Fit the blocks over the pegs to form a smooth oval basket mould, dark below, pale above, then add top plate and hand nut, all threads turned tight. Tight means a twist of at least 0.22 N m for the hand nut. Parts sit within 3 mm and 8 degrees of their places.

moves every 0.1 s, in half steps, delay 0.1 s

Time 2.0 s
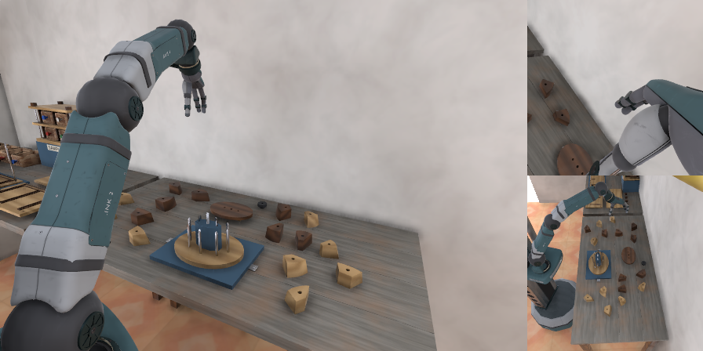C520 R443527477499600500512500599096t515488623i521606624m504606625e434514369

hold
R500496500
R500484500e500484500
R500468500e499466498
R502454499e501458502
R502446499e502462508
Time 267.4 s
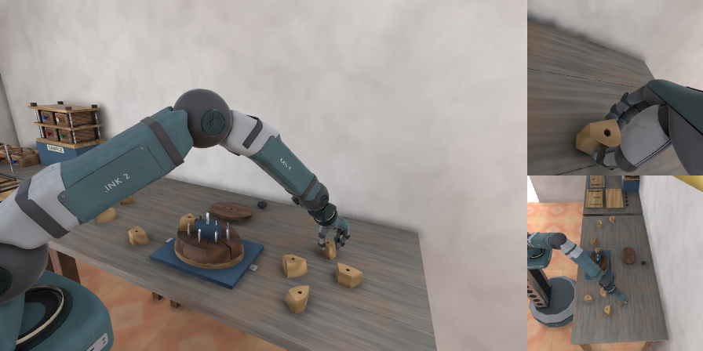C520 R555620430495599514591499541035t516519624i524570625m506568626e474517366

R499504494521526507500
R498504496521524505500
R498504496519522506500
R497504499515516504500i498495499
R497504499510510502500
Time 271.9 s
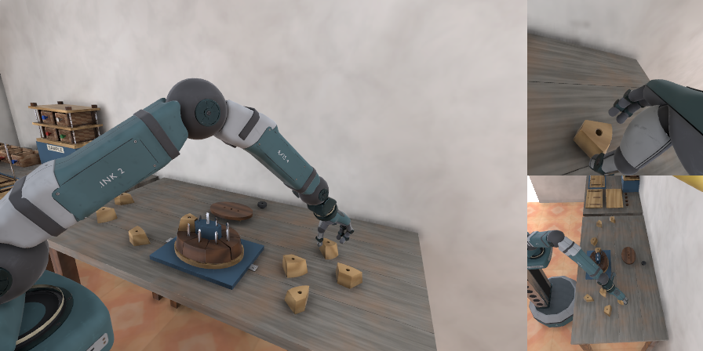C520 R554615428494598517593500537056t515512624i524583625m507583625e472513364

R501520497t500504500i500495500m500495500
R501518497500502500500t500504500i500495500m500495500
R500512500t500504500i500495500m500495500
R500506500t500504500i500495500m500495500
Rt500504500i500495500m500495500
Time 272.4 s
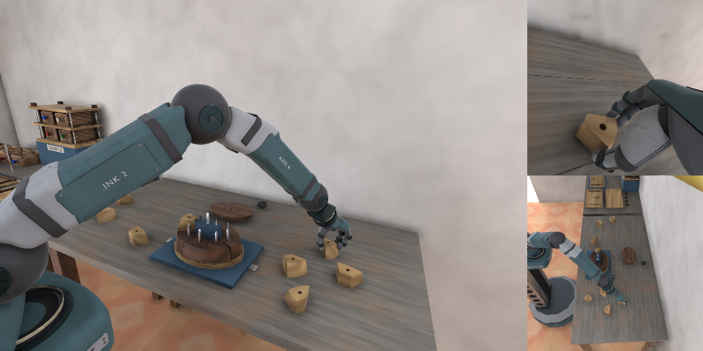C520 R554619428493598517593500536043t515517624i524576625m507575625e474516365

Rt500504500i500495500m500495500
Rt500501500i499499500m500499500
Rt500505499i499498499m500499499
hold
Rt501507499i500496499m500498499
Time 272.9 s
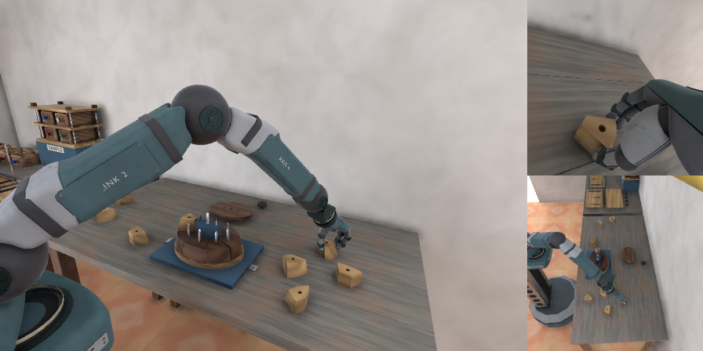C520 R554619428493598517593500536038t515519624i524572626m506572625e474516365

Rm500497500
Rt501505500
Rt501504500m500498500
hold
Ri499497500
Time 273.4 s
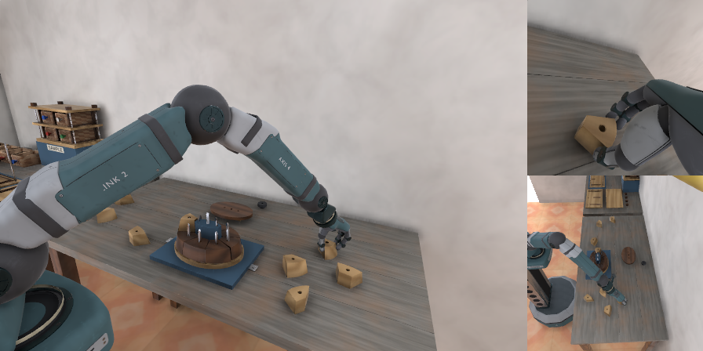C520 R554619428493598517593500536037t515520625i524572625m506571625e474516365

hold
hold
R498502501
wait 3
Rt500505499i499496499
Rt500506499
hold
hold
Rt501510498i499494499m500496499
R501502502500502500500t501515497i499492498m500493498
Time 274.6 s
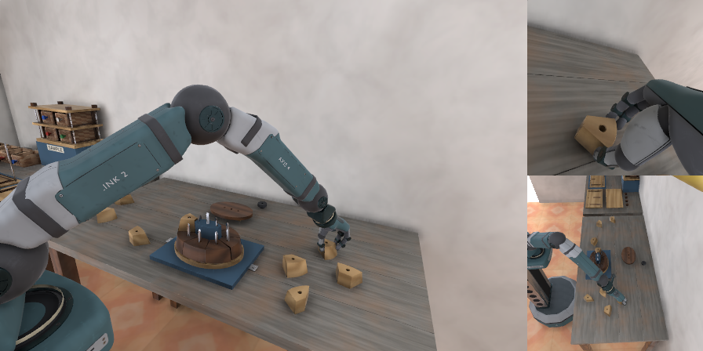C520 R554620428493598517593500536036t515520624i524572625m506571625e474516365

Rt501516497i499491499
R498500501500500500500
R492496502m500493498
R484488504500498500500i498491498
R467478505497494499500t502515497
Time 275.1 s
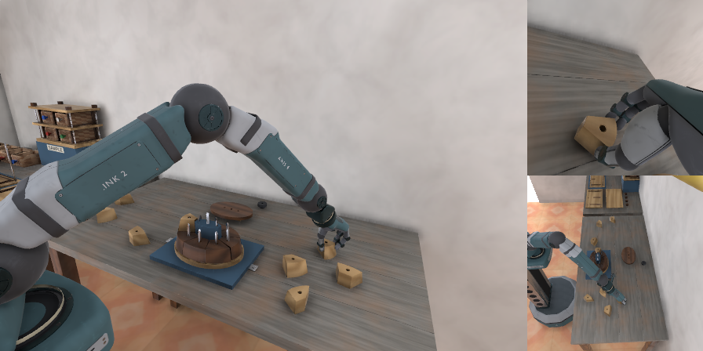C520 R553619428493598518593500536034t514522624i525572626m506570625e473515365

R450468507496488497500t502512498i498491498m500496499
R429460506496484496500t502510498i499492498m500499500
R413456505494482496500t502511498m500498500
R403456503492480497500
R401456502492478497500t502512498i498491498m500497499
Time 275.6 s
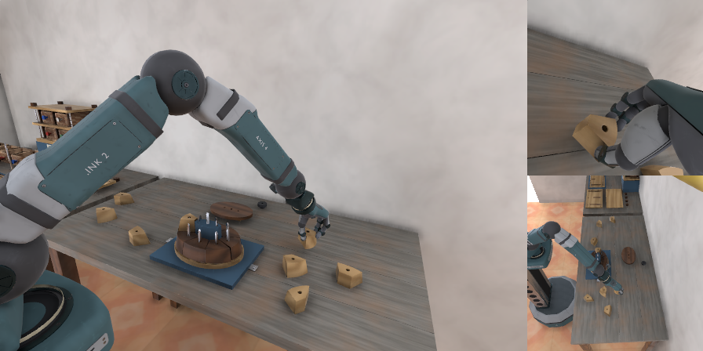C520 R536610429495599513588499548033t514522624i525572626m506568625e464503363

R399456499494478496500t502514497i498490498
R399454494494478496500t502515497m500496499
R400454491492478497500
R399454490492478497500
R399452485494478496500
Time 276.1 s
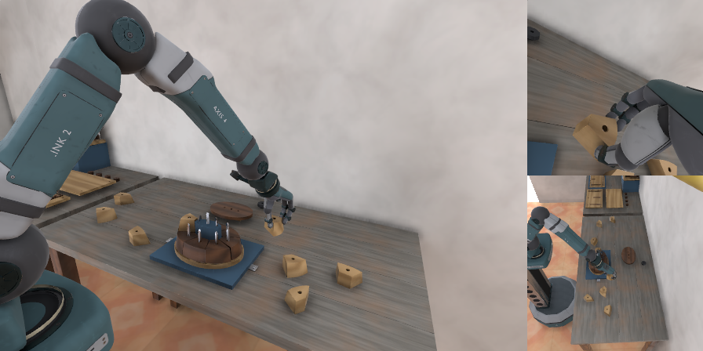C520 R510598427497600506576499564033t515522624i524572626m506568625e447488357

R401452480494476496500
R404456478494476496500
R411460477494478496500
R425474479495482498500
R443490484495486498500
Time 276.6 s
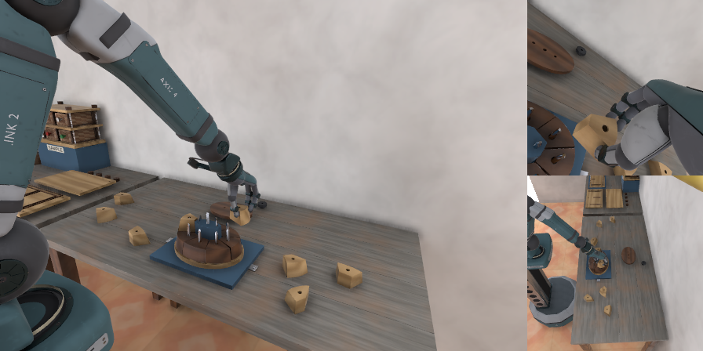C520 R486586420501600501562499579033t515522624i524572626m506568625e430478343

R464506491497490499500
R480516496t502512498m500498499
R491518500t502509498i498492498m501499499
R497514499
R500508500
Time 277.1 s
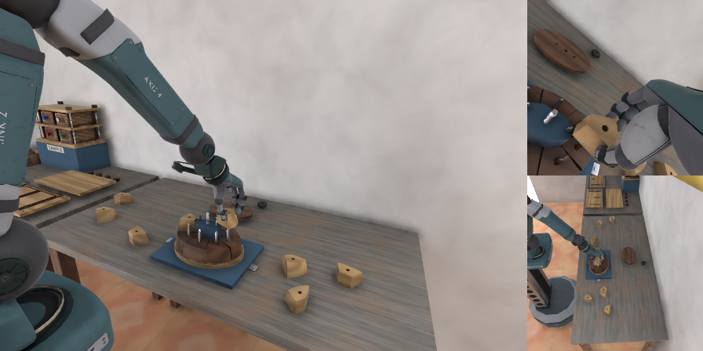C520 R479589418502600499557500582033t515522624i524572626m506569625e426476340

R500502500
hold
hold
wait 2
R504502498502500499500
R504502496503500496500
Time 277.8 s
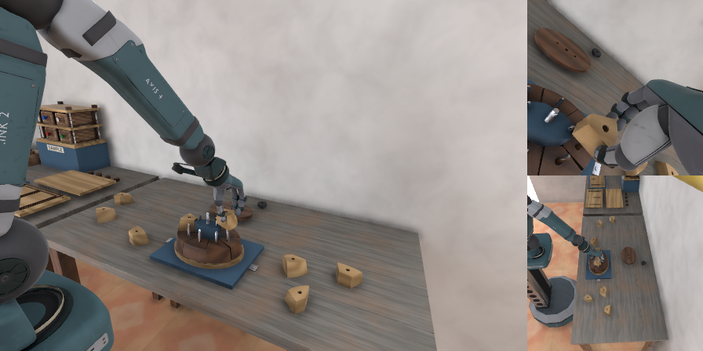C520 R479589418502600499557500582034t515522624i524572625m506569625e426477341

R505504493504500496500
R505506493504502496500
R505508493
R503510496502502499500
R502512499
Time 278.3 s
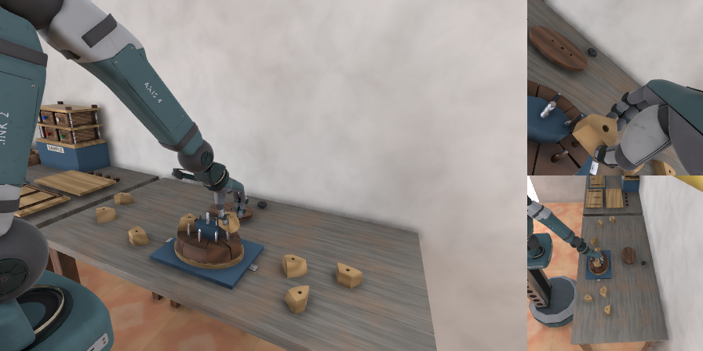C520 R480591417505600502558495581034t515522624i524572625m506569625e427477341

R500512500
R500512500
R498512501
R498512501
R500510500
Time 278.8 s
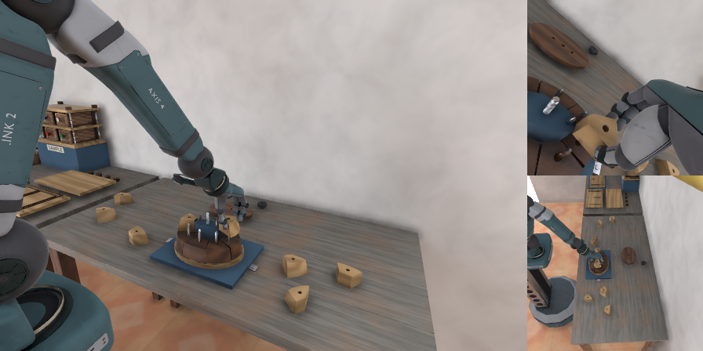C520 R480594417505600503558495581034t515522624i524572625m506569625e428477343

R500510500
R500512500
R498512501
R500512500
R500510500
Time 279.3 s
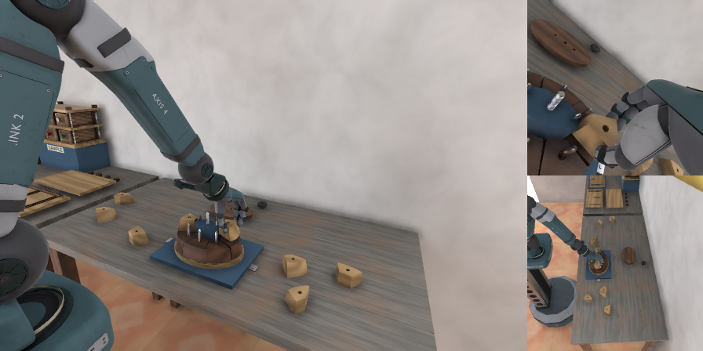C520 R480598417505600503558495581034t515522624i524572625m506569625e430478345

R500510500
R498510501
R500512500
R500512500
R500510500
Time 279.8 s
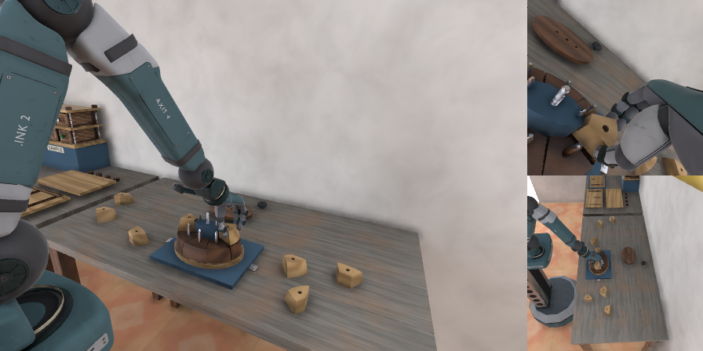C520 R480601417505600503558495581034t515522624i524572625m506569625e431479347

R500506500
hold
hold
R500502500t500506499i500495499m500499500
Rt500501500i500499500m500499500
Rt500498500i500502500m500502500
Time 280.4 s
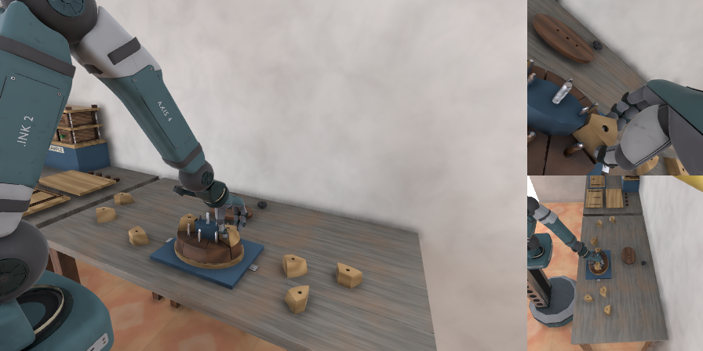C520 R480602417505600503558495581034t515521624i524572625m506569624e432480348

Rt500496500i499504500m500504500
Rt500496500i499504500m500505500
Ri500503500
Rt500499500i500501500m500504500
hold
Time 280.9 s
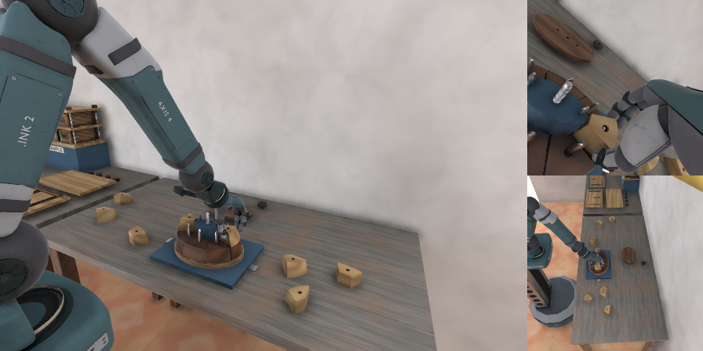C520 R480602417505600503558495581043t515517624i524577626m506573625e432480348

Rm500502501
hold
R500496500
R500488500
R500474500
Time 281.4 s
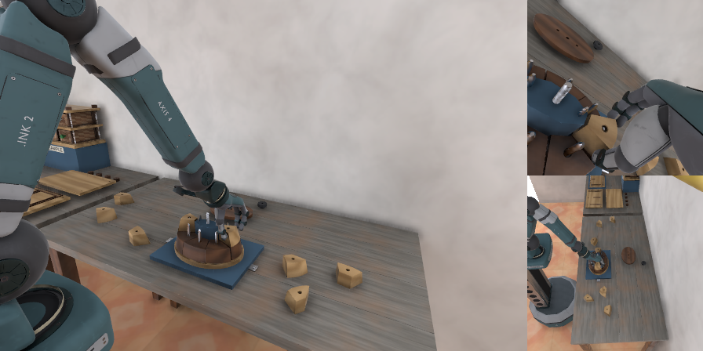C520 R480601417505600503558495581045t515517624i524577626m506576625e432480348

R500456500m500501500
R500448500
R500456500
R500470500
hold
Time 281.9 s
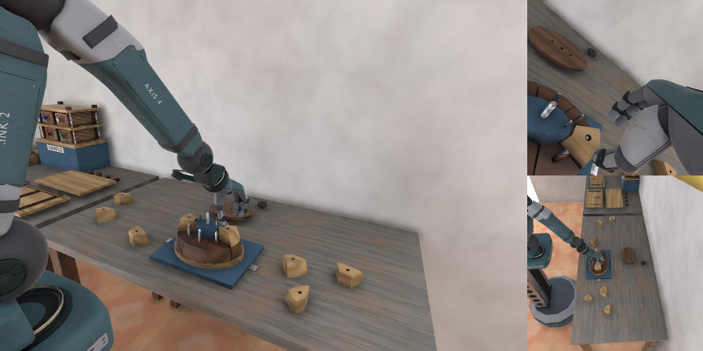C520 R480591417505600503558495581045t515517624i524577626m507577626e427477341

hold
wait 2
Ri500501500m500499500
Rt500494501i499507501m499492497
Rt500484501i496517501m498477482
Rt500476500i493524499m499469463
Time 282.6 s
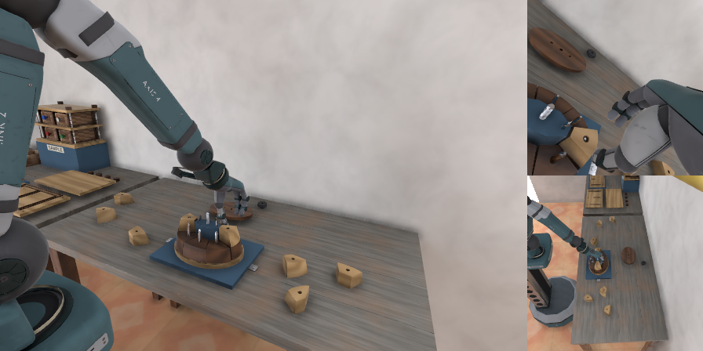C520 R480590417505600503558495581046t515516624i523579626m506575625e426476340

Rt500478498i494521497m501476458
Rt500486497i495512497m501490468
Rm501498488
Rm500500494
hold
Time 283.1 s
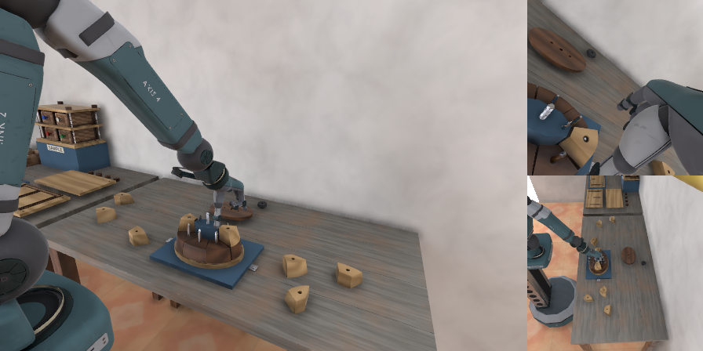C520 R480590417505600503558495581070t515489623i515605624m506543577e426476340

hold
R496496511500498500500t500516502i500491502
R492494524503498501500t500518502i500489502
R484490544504496503500i500488501
R476486561504494504500t500505500i500489500
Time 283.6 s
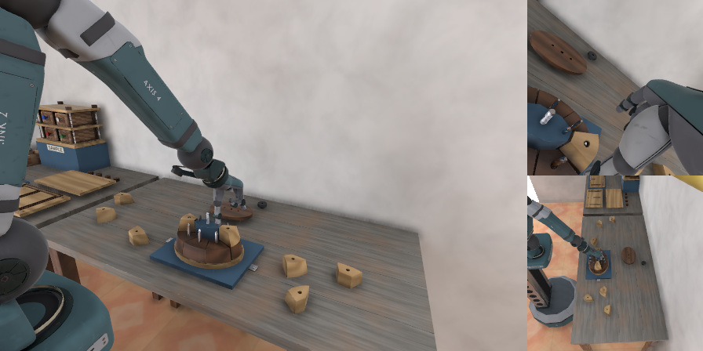C520 R479589419505600504557495582056t515500624i515598626m506543575e426477341

R467484577507492505500t500502500i500499500
R457488588507492505500t500509500i500494501m500500498
R449496592508492507500t500502500i500498500m501500500
R443506593508492507500t500507500i500491500m500500498
R437514589508492507500t501511499i501487499m500500497
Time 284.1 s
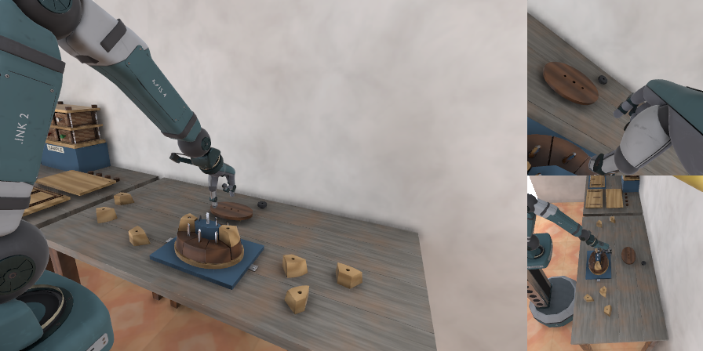C520 R470586439499600509552493585040t515510625i515587626m506544573e427479349

R433520586506492508500t500497500i500501500m500500501
R430522584506492508500t500493500
R426524581506492508500
R424524576506492508500
R422522572506492508500
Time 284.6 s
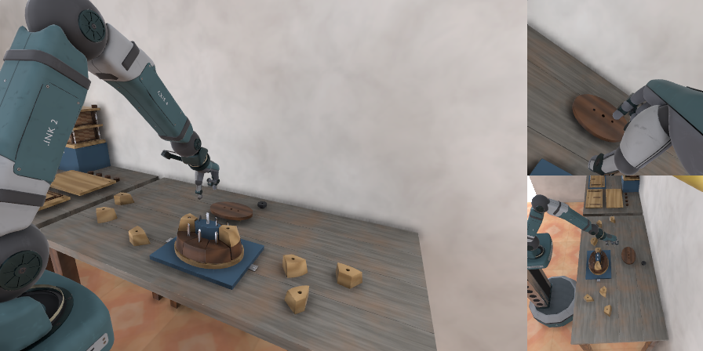C520 R453591462491599513546492588042t515508625i515586626m506543574e427485364

R418520569506492508500
R415522567506492508500
R413522563504492509500
R411520560504492509500
R408520557504492509500
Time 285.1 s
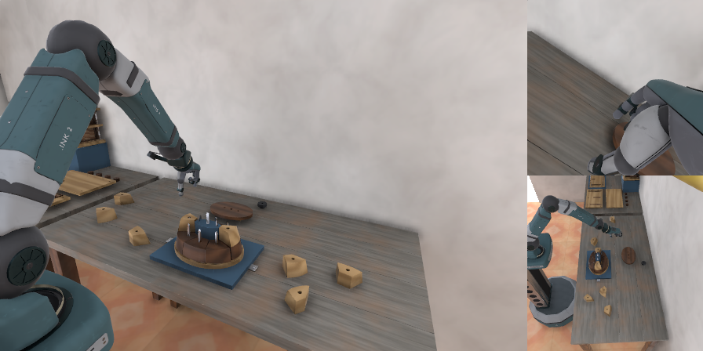C520 R431597481483597516540492591043t515507625i515587626m506543574e421493377

R406520553504492509500
R406520549504492509500
R402520546504492509500
R401520542502492508500
R401520538502492508500
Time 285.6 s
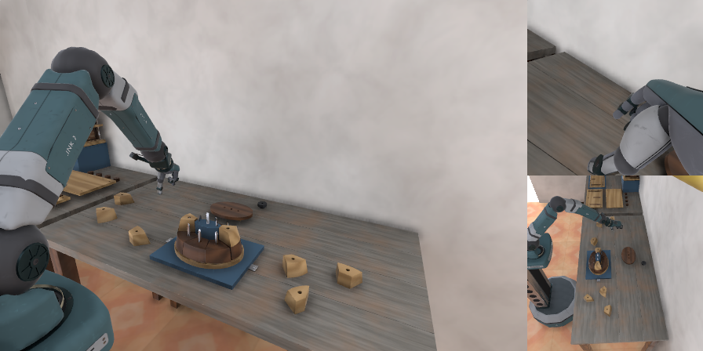C520 R406603495474595518534492594043t515507625i515587626m506543574e413503387

R401518535503492510500
R398518533503494510500
R396520529502492508500
R396520525502492508500
R399518521502494508500
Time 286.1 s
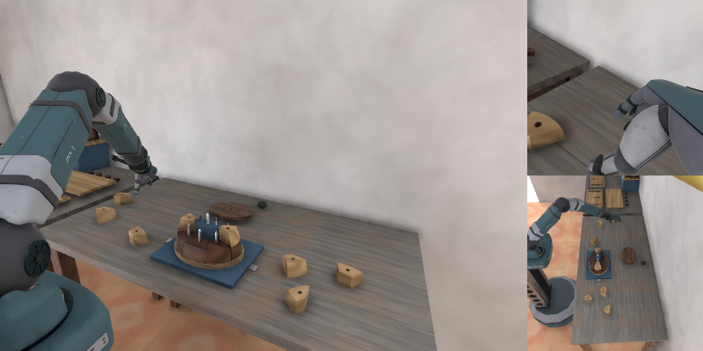C520 R379608504466593516528493596043t515507625i515587626m506543574e403513395

R402518517502494508500
R415518513501494506500
R435516508501496506500
R457512503
R474508502501498502500
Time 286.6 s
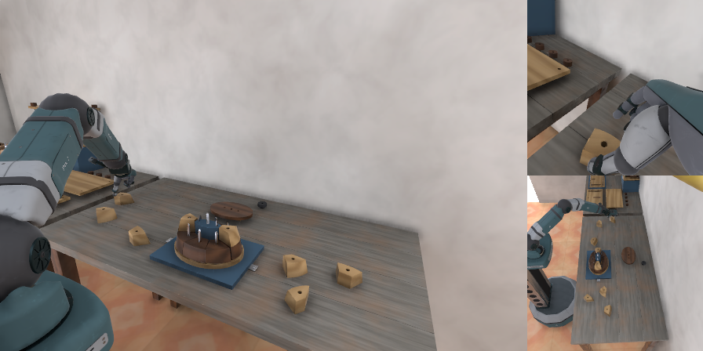C520 R355613508459590514523495597043t515507625i515587626m506543574e393524398

R489504501
hold
hold
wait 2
R500504500t500505500i500498500
R500510500
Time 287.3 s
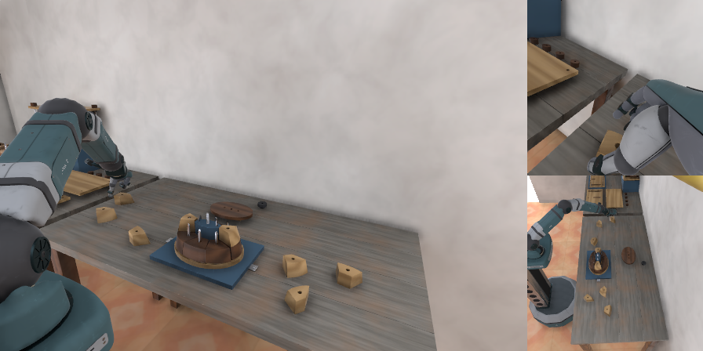C520 R352614509459590514522495597043t515507625i515587626m506543574e392526399

R500518500t500505500
R502520499t500504500i500498500
R502518499501502502500t500503500i500498500
R501514497t500503500
R499506498500500500500t500503500i500498500
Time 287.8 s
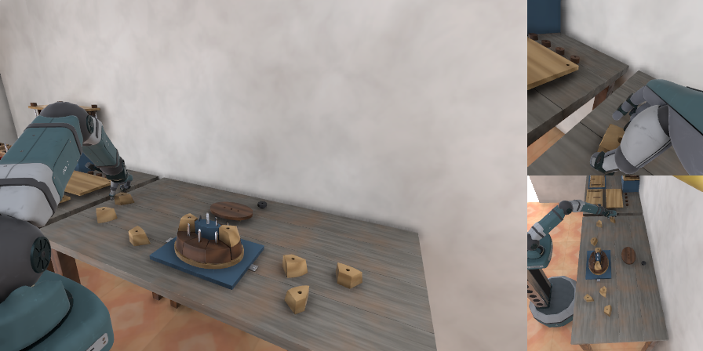C520 R352618508458590515522495597035t515513625i515584626m506543574e391528400

Rt500503500i500497500
Rt500503500
Rt500503500i500496500
Rt500504500i500495500
Rt500504500i500494500
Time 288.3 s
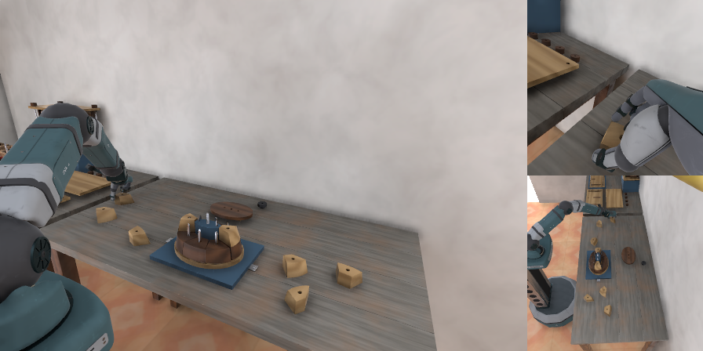C520 R352619508458590515522495597029t515518625i515579626m506543574e391528400

Rt500504500i500494499
Rt500504500i500493499
Rt500504500i500494500
Rt500502499i500497499m500500499
Rt500504499i500496499m500500497
Rt500506499i500494499
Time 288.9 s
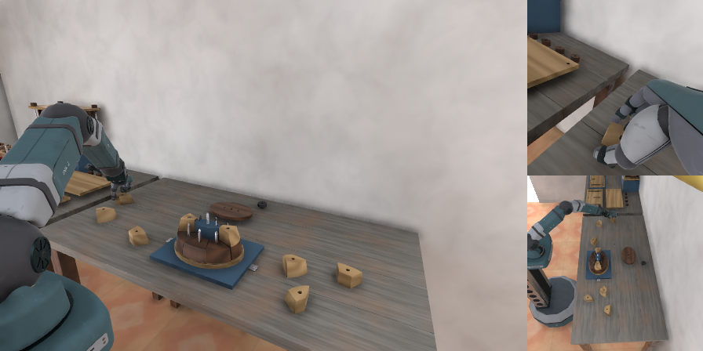C520 R352619508458590515522495597022t515521625i515573625m506543574e391528400

Rm500500497
Rm500500497
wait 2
R500500500499498498500
R500500500499494494500m500500499
R498502501498490487500
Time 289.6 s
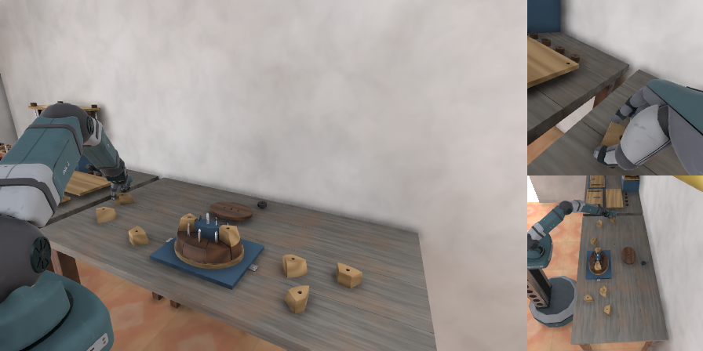C520 R352619508459590514522495597022t515521624i515572625m506544569e391528400

R496500502496486484500
R496500502497484481500
R496502502498482483500
R498502501498486487500
R498502501498492492500
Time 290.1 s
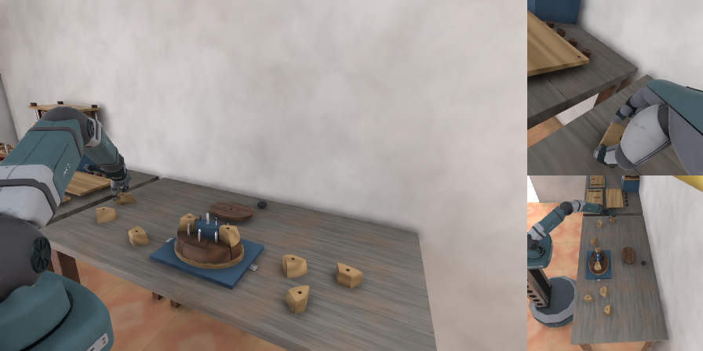C520 R352619508470595508508494600022t515521625i515572625m507544568e391531400

hold
hold
Rt500507499i502493499
Rt500513498i502488498m500500499
Rt500518496i502483496m500500497
